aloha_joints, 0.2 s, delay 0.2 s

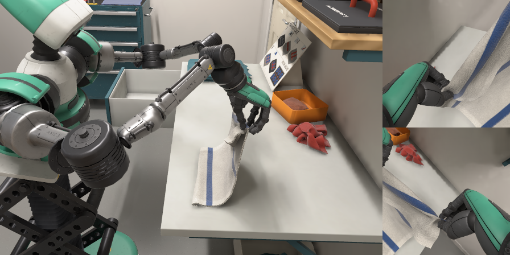R joints 105 41 -76 91 75 -78 35, 604 -123 1086, 0 1 -100, 96 26 0, 0, tips 18 33 124, 22 49 125, 3 47 126, -13 47 122, -28 49 109. L joints 84 37 -59 96 57 -82 35, 605 111 1018, 2 0 -100, -97 25 -2, 0, tips 16 -39 125, 22 -53 126, 3 -49 127, -12 -47 122, -27 -49 109. Torso joints 222. Base. Camera 461 -874 1520, -1 86 -51, 100 2 2
[1.459, 0.648, -1.021, 1.667, 0.986, -1.432, 0.612, 0.00, 0.016, -0.039, 0.125, 0.022, -0.053, 0.126, 0.003, -0.049, 0.127, -0.012, -0.047, 0.122, -0.027, -0.049, 0.109, 1.838, 0.714, -1.321, 1.583, 1.301, -1.355, 0.612, 0.00, 0.018, 0.033, 0.124, 0.022, 0.049, 0.125, 0.003, 0.047, 0.126, -0.013, 0.047, 0.122, -0.028, 0.049, 0.109, 0.222, 0.000, 0.000, 0.000]

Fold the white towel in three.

[1.384, 0.554, -1.065, 1.428, 0.882, -1.206, 0.514, 0.00, 0.021, -0.085, 0.097, 0.018, -0.027, 0.113, 0.006, -0.034, 0.118, -0.012, -0.047, 0.122, -0.027, -0.050, 0.109, 1.698, 0.612, -1.358, 1.361, 1.185, -1.131, 0.519, 0.00, 0.021, 0.076, 0.100, 0.017, 0.023, 0.111, 0.005, 0.035, 0.119, -0.013, 0.048, 0.122, -0.028, 0.050, 0.109, 0.222, 0.000, 0.000, 0.000]
